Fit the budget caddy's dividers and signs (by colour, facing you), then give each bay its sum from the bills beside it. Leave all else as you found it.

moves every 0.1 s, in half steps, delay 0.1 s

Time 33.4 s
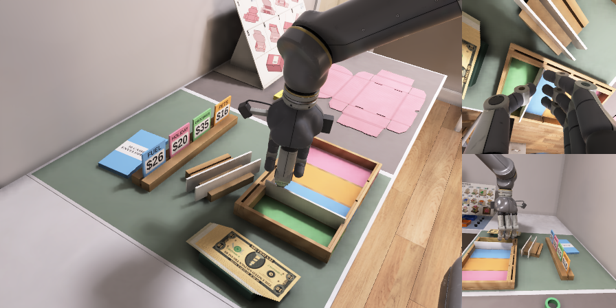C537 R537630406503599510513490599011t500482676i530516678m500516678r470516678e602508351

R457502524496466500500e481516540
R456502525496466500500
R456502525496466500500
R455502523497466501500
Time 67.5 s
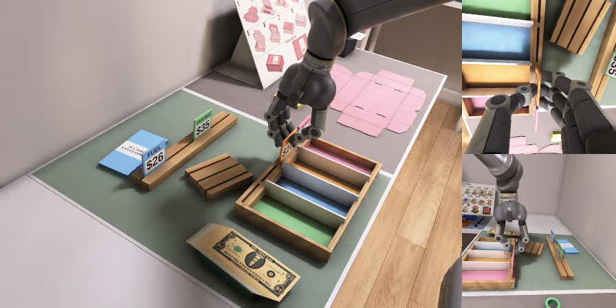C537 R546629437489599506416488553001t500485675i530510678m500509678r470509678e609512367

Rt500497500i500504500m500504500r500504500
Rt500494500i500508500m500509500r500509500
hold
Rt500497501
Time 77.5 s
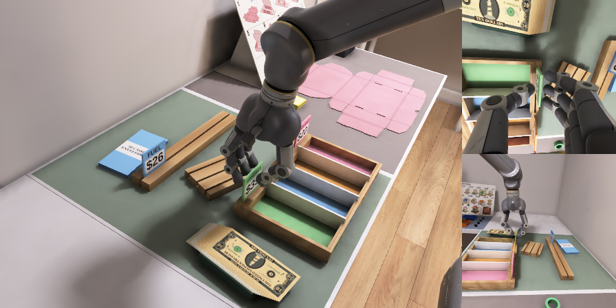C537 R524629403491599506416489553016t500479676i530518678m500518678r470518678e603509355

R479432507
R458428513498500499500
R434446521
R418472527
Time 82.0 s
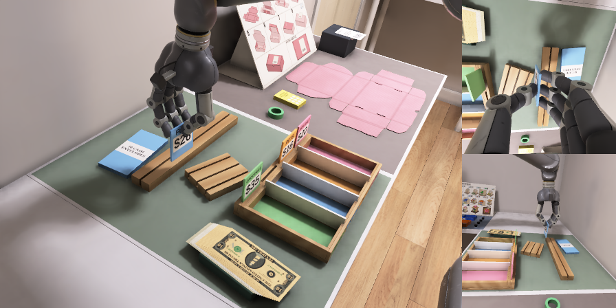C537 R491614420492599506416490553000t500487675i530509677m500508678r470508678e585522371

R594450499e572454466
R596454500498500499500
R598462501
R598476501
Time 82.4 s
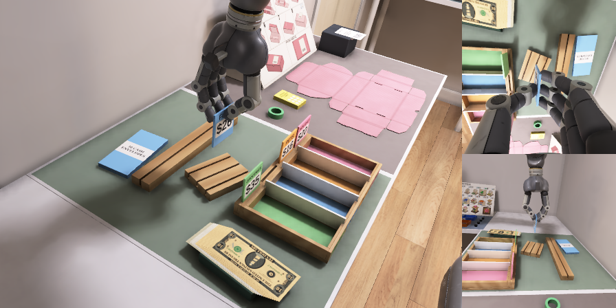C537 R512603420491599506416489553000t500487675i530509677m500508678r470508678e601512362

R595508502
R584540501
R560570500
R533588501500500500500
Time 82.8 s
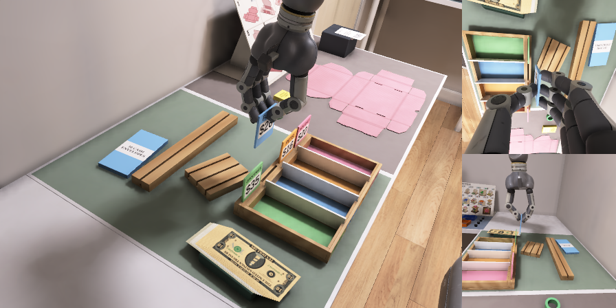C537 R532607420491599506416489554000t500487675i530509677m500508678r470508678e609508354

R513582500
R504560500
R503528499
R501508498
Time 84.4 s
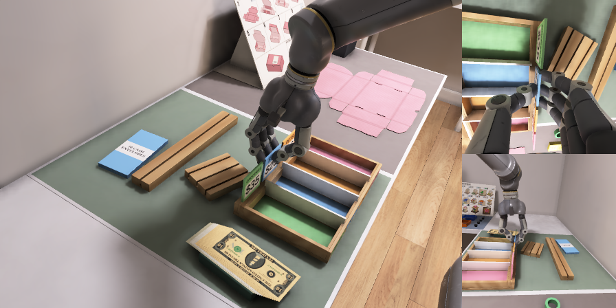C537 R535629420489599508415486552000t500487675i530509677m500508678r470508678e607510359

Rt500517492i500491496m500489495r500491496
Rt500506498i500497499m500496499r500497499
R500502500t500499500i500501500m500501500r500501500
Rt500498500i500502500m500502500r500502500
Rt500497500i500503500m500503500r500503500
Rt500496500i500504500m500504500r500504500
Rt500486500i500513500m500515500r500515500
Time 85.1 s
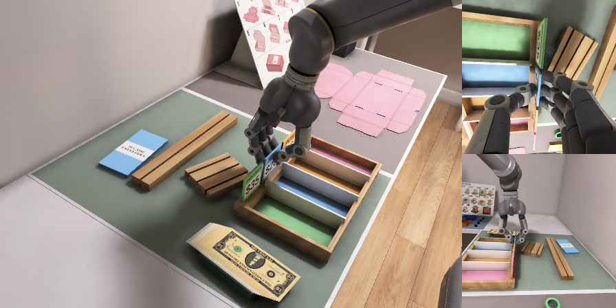C537 R535629420489599507415487552005t500484675i530512678m500512678r470511678e607510359

R500500500t500479500i500518500m500517500r500522500
Rt500474500i500519500m500524500r500528500
Ri500521500m500520500
Rm500516500r500513500
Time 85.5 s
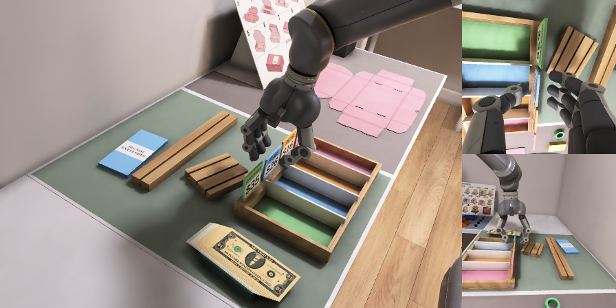C537 R535630420489599507415487552050t500461676i530532678m500534678r470537678e607510359

hold
Ri500504500m500504500
hold
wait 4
R500496500
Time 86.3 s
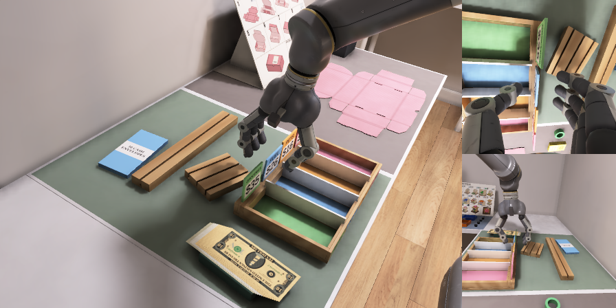C537 R535630420489599507415487552064t500456676i530542678m500542678r470542678e607510359

R500476500500502500500
R499458493498506499500
R493456468494516499500
R486466446490526497500
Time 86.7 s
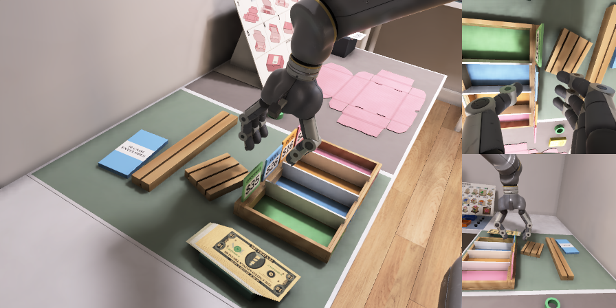C537 R534622417489599506419488557064t500455676i530542678m500542678r470542678e608508355

R487478449488532497500
R490490462487534498500
R491496464487534498500
R491498460487534498500
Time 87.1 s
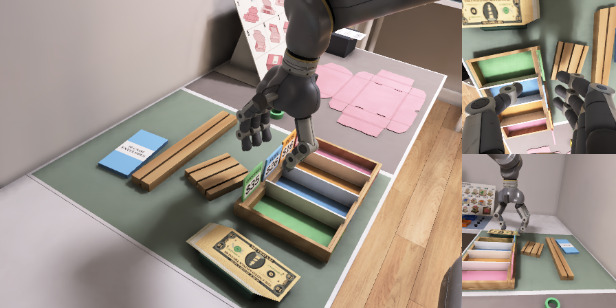C537 R532619407492600500436495577064t500455676i530542678m500542678r470542678e607508352

R491498455487534498500
R489500454487534498500
R487500449485534499500
R488500447487534500500
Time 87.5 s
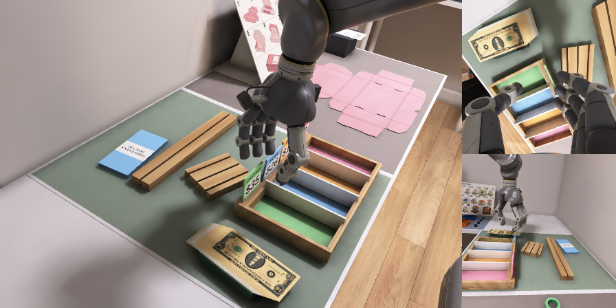C537 R529619396492599492459504591064t500455676i530542678m500542678r470542678e607507350

R489500446487534498500
R488500443487534498500
R486502442487534498500
R488502443486534497500
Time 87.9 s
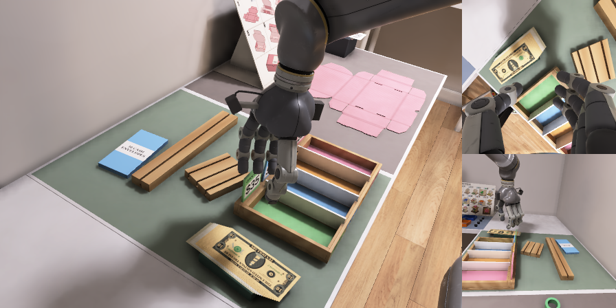C537 R526619383490598485485513598064t500455676i530542678m500542678r470542678e607506346

R488504447486534497500
R488506452487534498500
R491508455487534498500
R492510458487532500500
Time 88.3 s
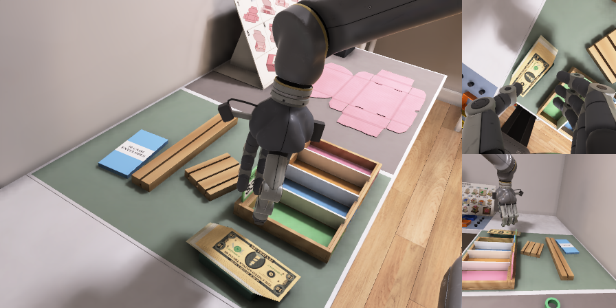C537 R524620372487597479512523597064t500455676i530542678m500542678r470542678e608506344

R493512461487532500500
R493514463487534498500
R492520462487534498500
R493528461487534498500
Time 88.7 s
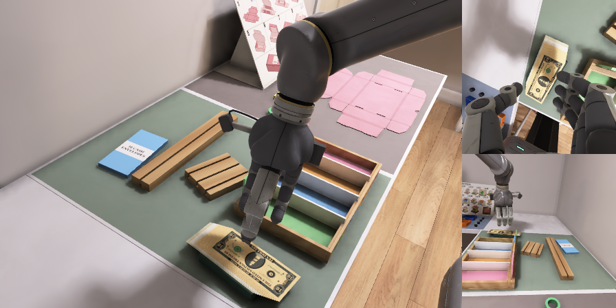C537 R522624363482595473536532588064t500455676i530542678m500542678r470542678e608506342

R493538463487534498500
R495542473489532499500
R498538486491526500500
R499530493493518501500
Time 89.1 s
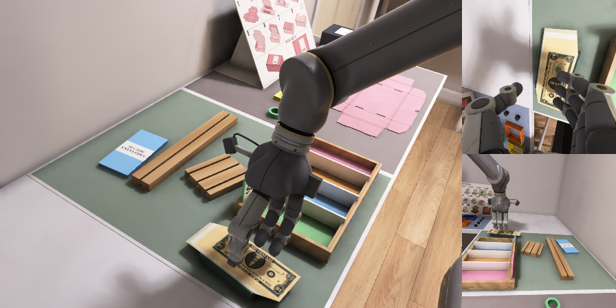C537 R521633357476593470556538574064t500455676i530542678m500542678r470542678e606506344

R501516498497510501500
R500504500
hold
R500500500
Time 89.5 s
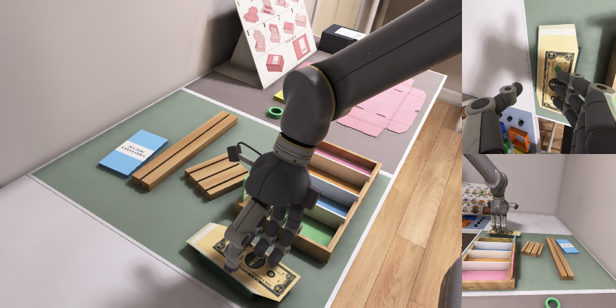C537 R521635356475592470559539570064t500455676i530542678m500542678r470542678e606506345

hold
R499506497
R497512496
hold
R502502501
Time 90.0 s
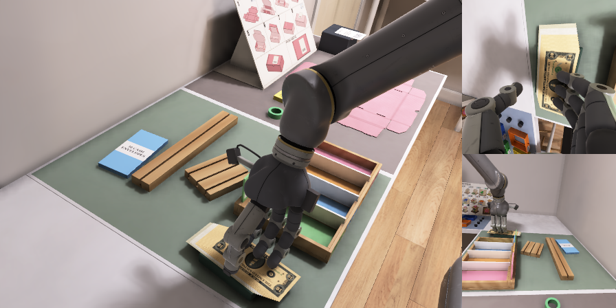C537 R520636356475592470559539571064t500455676i530542678m500542678r470542678e605507346

R506500505
R510500512
R511500514
R512500512
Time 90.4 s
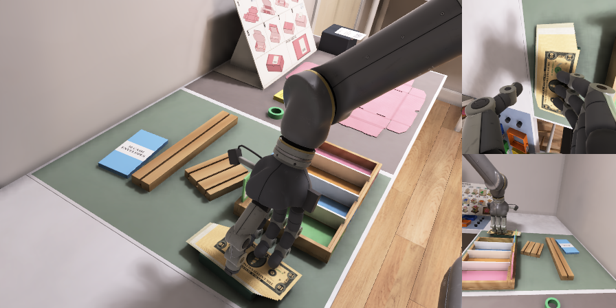C537 R522636358475592470559539571064t500455676i530542678m500542678r470542678e605507346

R509494509
R504490506
R501492503
hold
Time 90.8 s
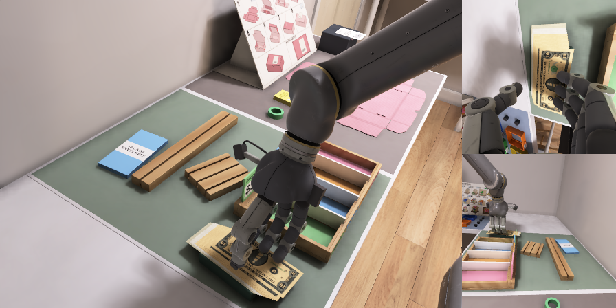C537 R523635359475592470559539571064t500455676i530542678m500542678r470542678e606506345

hold
hold
R493500492
R489502486
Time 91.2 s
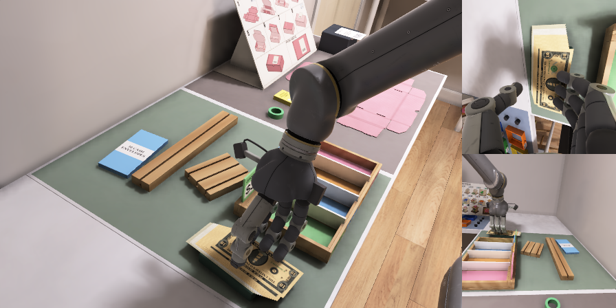C537 R523635359475592470559539571064t500455676i530542678m500542678r470542678e606506345

R492506489500498500500e497504512
R497508496
R501506503
R502504501
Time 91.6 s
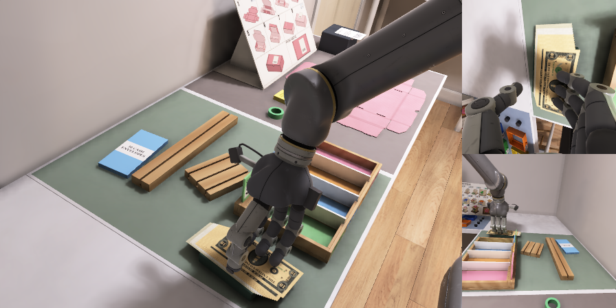C537 R522636357475592470559539571064t500455676i530542678m500542678r470542678e606507347

R505502507
R510498512
R507494508
R503490504
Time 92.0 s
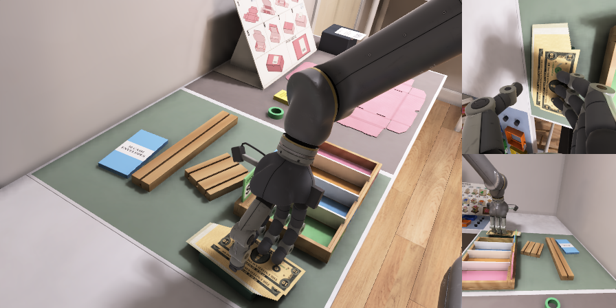C537 R523636359475592470559539571064t500455676i530542678m500542678r470542678e606507346

R501492503
hold
hold
hold
R505496504502500496500t500492500i500509500m500508500r500509500
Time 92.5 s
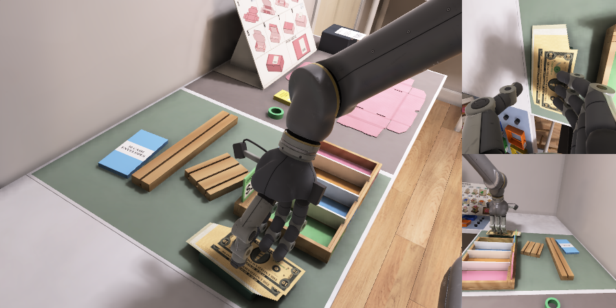C537 R523635359475592470559539571064t500455676i530542678m500542678r470542678e607507346

R507492508505500494500t500488500i500513500m500512500r500513500
R506496510507500495500
R508506511507500495500
R510520512505500494500
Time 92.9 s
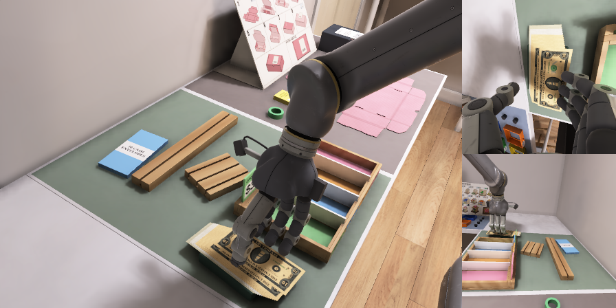C537 R525634361479594474560534572084t500446676i530553678m500553678r470553678e607506345

R510528512504500495500
R505532507
R500532500
R494520490
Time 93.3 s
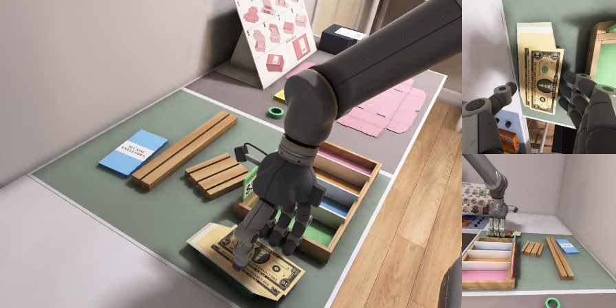C537 R526641363481595476561531573087t500444676i530554678m500554678r470555678e604508349

R488506483
R490492488
R495484496
R497476496
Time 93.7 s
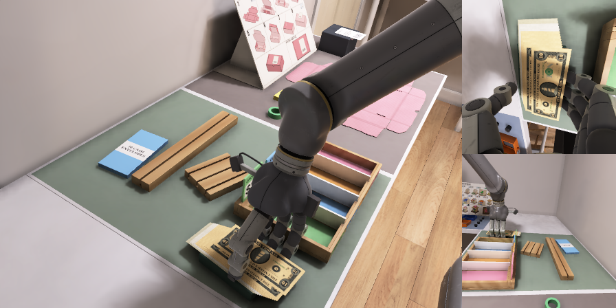C537 R524641361481595476561531573087t500444676i530554678m500554678r470555678e604507348

R494472490
R489466486
R486464484
R490478488
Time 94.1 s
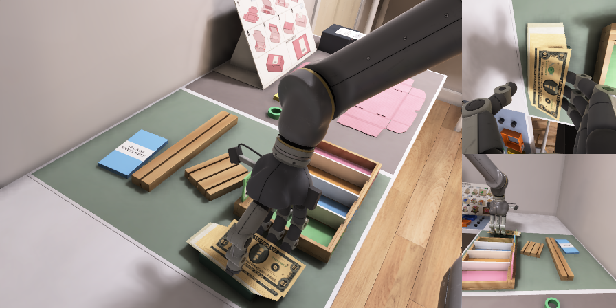C537 R523634358481595476561530573087t500444676i530554678m500554678r470555678e606506343

R495494496
hold
hold
Rt500513500i500488500m500489500r500490500
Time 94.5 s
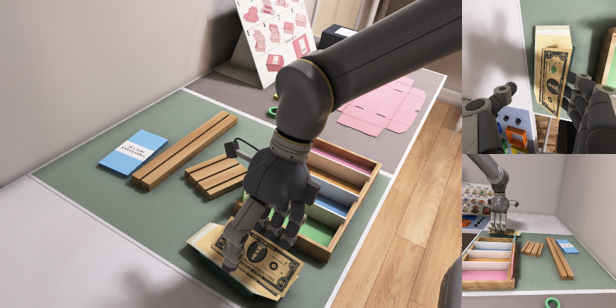C537 R522633357481595476561531573087t500444676i530554678m500554678r470555678e606506343

Rt500517502i500490502m500489501r500489501
Rt500517502i500494503m500489501r500493503
Rt500516501i500494502m500490501r500494502
Rt500517500i500492502m500490501r500492502
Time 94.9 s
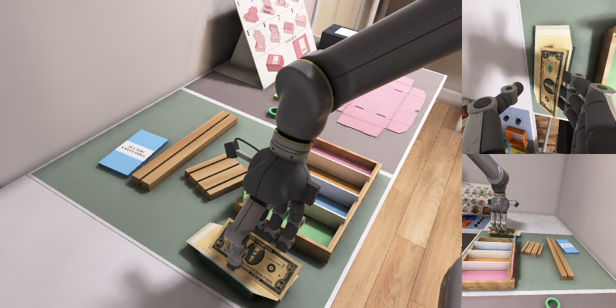C537 R522633357481595476561531573059t500460677i530546680m500542679r470546680e606506343

Rt500517499i500490501m500489500r500490501
Rt500517499i500490501m500489500r500490501
Rt500517498i500489500m500489499r500489500
Rt500517497i500489499m500489499r500488499
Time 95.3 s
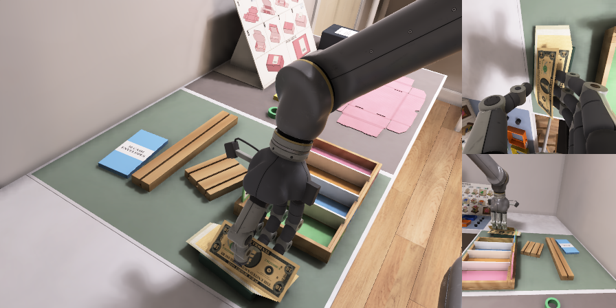C537 R522633357481595476561531573027t500479676i530534681m500529679r470534681e606506343

Ri500489499m500489499r500488499
Ri500489499m500489499r500489499
Ri500489499m500489498r500489499
Ri500489498m500489497r500489498
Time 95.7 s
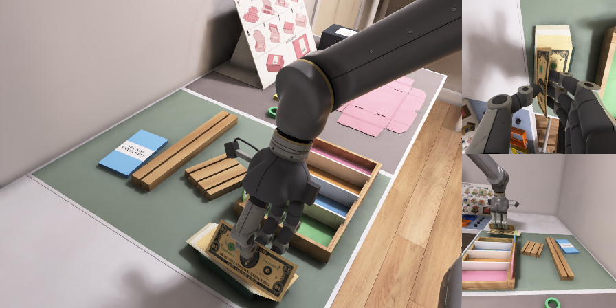C537 R522633357481595476561531573003t500490674i530521680m500517678r470521680e606506343

Ri500489498m500489497r500490498
hold
R500490500r500496499
R502466501
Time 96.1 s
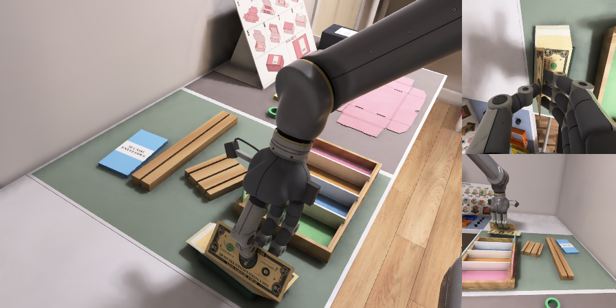C537 R521632357481595476561531573000t500490674i530511678m500513678r470512678e607506342

R507440508
R517422524500498500500
R528422543500496500500
R541436562498496499500
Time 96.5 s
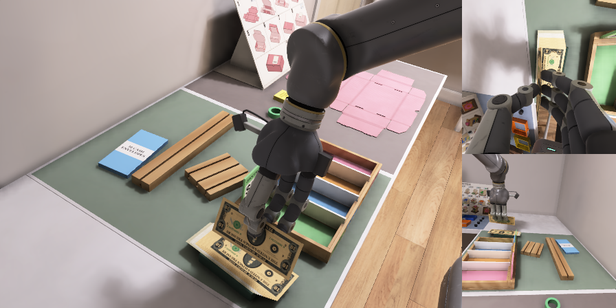C537 R525616362481595476560531574000t500490674i530510678m500512678r470511678e614504334

R550452576498496499500
R555470583498496499500
R557480584
R558490586500496500500
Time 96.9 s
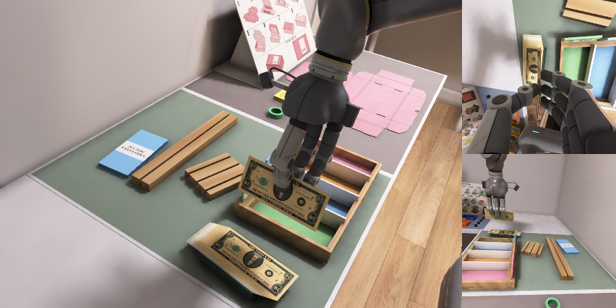C537 R537608380481595475558532575000t500490674i530510678m500512678r470511678e616504334

R558494586
R558494586
R558494586501498498500
R557494584498496499500
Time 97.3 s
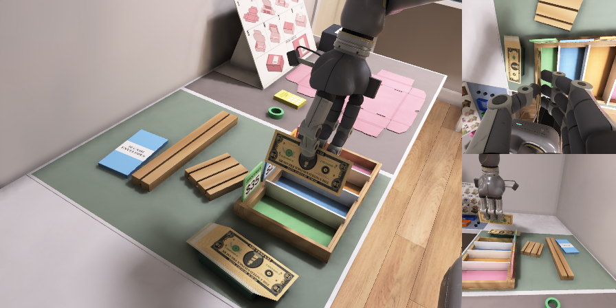C537 R550607399481595475556532576000t500490674i530510678m500512678r470511678e615505341

R557494584498496499500
R559494585
R559496585501498498500
R557502584500496500500e503514557
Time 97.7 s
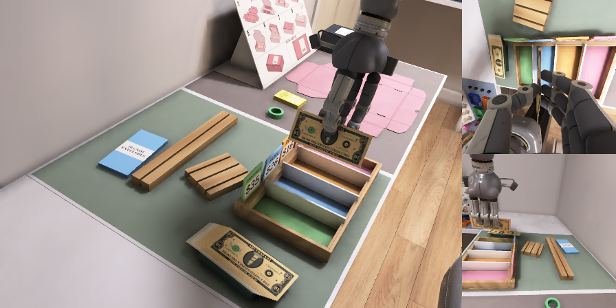C537 R563605418482595473555532577000t500490674i530510678m500512678r470511678e614507352

R555514583
R554530580500498500500
R546548569500496500500
R533568550503496499500
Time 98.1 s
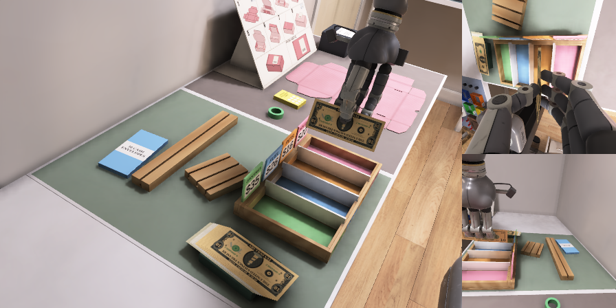C537 R575612436482594472552533579000t500490674i530510678m500512678r470511678e614512367

R519578529503498499500
R506572510
R499560497
R495550491502500501500
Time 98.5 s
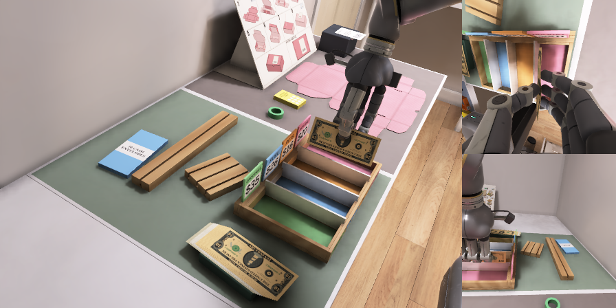C537 R577628439483594472551533579000t500490674i530510678m500512678r470511678e613516375

R495540491
R497520496
R499504497
hold
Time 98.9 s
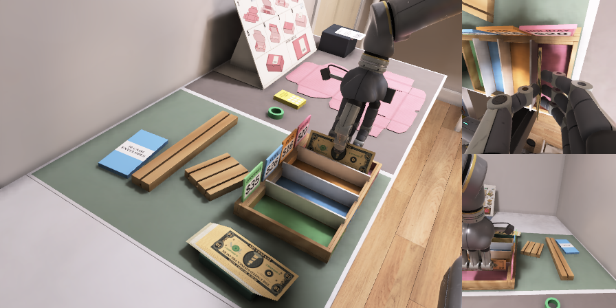C537 R577633438483594472551533579000t500490674i530510678m500512678r470511678e613516376

hold
Rt500490502i500507500m500505501r500506500
Rt500479501i500515500m500516500r500515500
Rt500468501i500517500m500527500r500517500
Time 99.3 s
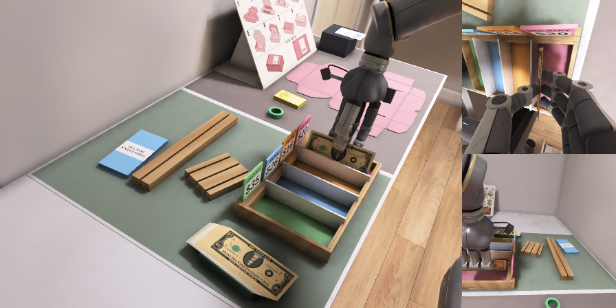C537 R577633438483595472551533579010t500483676i530516678m500516678r470516678e613516376

Rt500471500i500521500m500521500r500524500
Ri500521500m500518500r500521500
Rt500491500r500515500
hold
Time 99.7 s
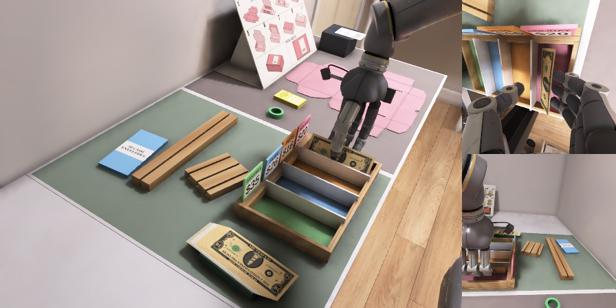C537 R577633438483595472551533579061t500456676i530539678m500540678r470540678e613516376

hold
R498492499
R497472496
R488458483
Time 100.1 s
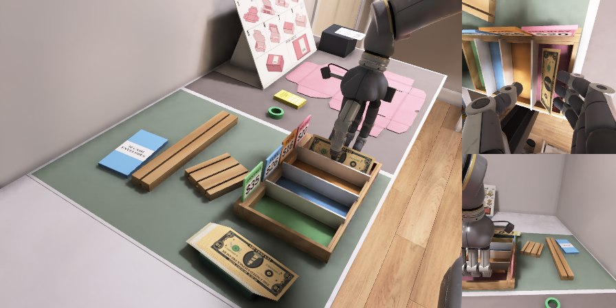C537 R576630438482595472551533579063t500456676i530542678m500542678r470542678e613515374

R467470453500502500500
R448486425497502501500
R440496413497504501500
R440500413497504501500
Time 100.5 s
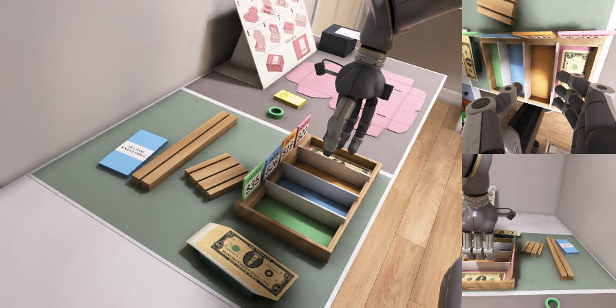C537 R567626423482594472553533578063t500456676i530542678m500542678r470542678e612511364

R439502412497504501500
R438502414
R440502413499502502500
R440504413496504503500
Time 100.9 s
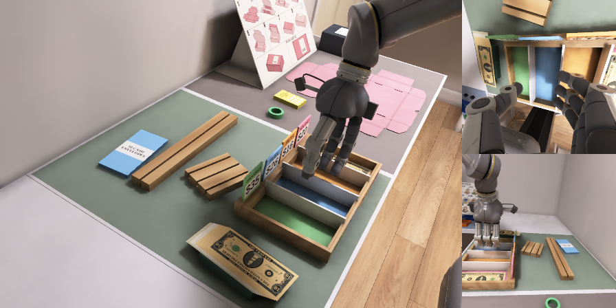C537 R553626404480594472555534577063t500456676i530542678m500542678r470542678e611508353

R439504415496504503500
R439504415499504502500
R440502413499504502500
R440502413496504503500
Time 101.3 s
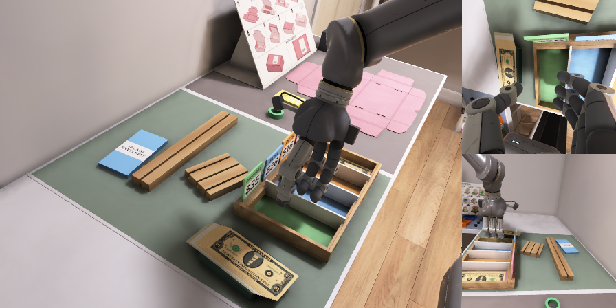C537 R539627384479593471557536574063t500456676i530542678m500542678r470542678e610506346

R439506415
R439508415498504504500
R441514415498504504500
R447520423498504504500
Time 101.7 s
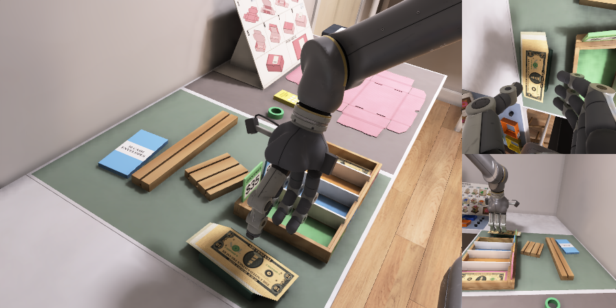C537 R526630365477593470558538572063t500456676i530542678m500542678r470542678e608506343

R460528445
R476530466499502502500e483506521
R490518484
hold
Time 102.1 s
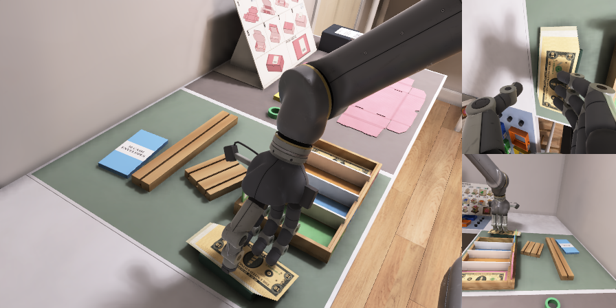C537 R519635356476592470559539571063t500456676i530542678m500542678r470542678e605507345

R500498500
hold
hold
R498506499
R498512499
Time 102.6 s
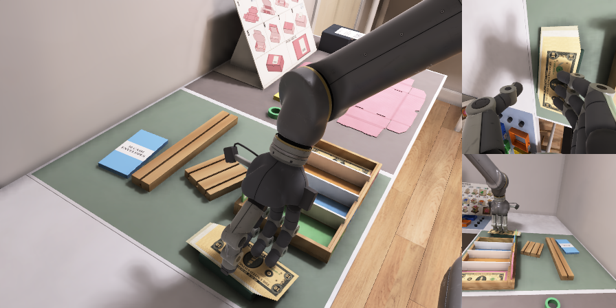C537 R519635356475592470559539571063t500456676i530542678m500542678r470542678e605507346

hold
R502502501
R506500505
R510500512
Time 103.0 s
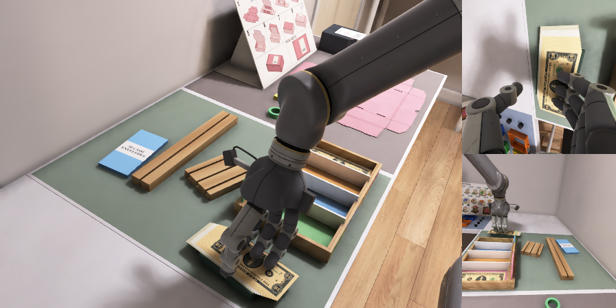C537 R519636356475592470559539571063t500456676i530542678m500542678r470542678e604507346

R513500515
R513500515
R508494511
R504490506
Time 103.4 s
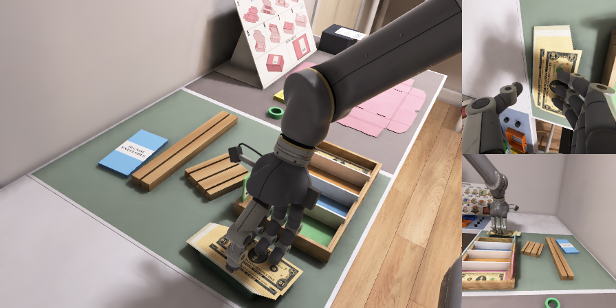C537 R522636359475592470559539571063t500456676i530542678m500542678r470542678e605507346

R502492501
R502498501
hold
R500500500
R500498500t500496500i500504500m500504500r500504500
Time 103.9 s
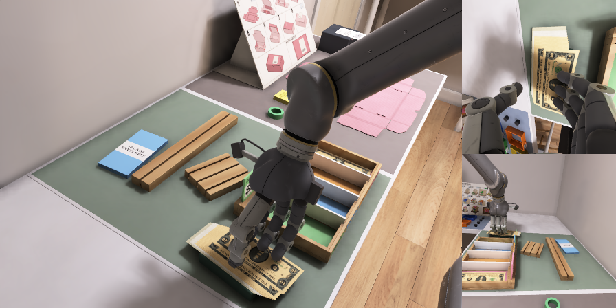C537 R522635360475592470559539571063t500456676i530542678m500542678r470542678e606507345

R505494504502500496500t500488500i500512500m500512500r500512500
R509492509505500494500
R508498511507500495500m500509500
R508506511507500495500
